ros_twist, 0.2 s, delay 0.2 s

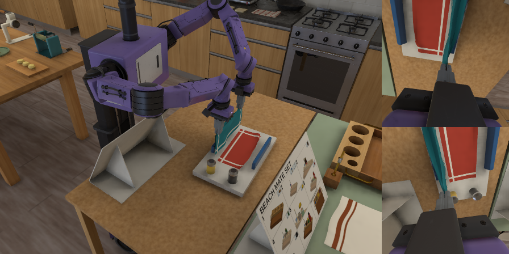R 467 -50 976, -1 0 -100, 99 -14 -1, 2. L 494 166 976, 0 0 -100, -99 14 1, 2. Base. Camera 745 -957 1724, -32 72 -61, 91 41 0

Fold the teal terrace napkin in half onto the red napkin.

right_twist: {linear: {x: 0.089, y: -0.011, z: -0.047}, angular: {x: 0.00, y: 0.00, z: 0.00}}
right_gripper: {position: 0.000}
left_twist: {linear: {x: 0.089, y: -0.012, z: -0.051}, angular: {x: -0.03, y: 0.01, z: 0.05}}
left_gripper: {position: 0.000}
cmd_vel: {linear: {x: 0.000, y: 0.000}, angular: {z: 0.00}}
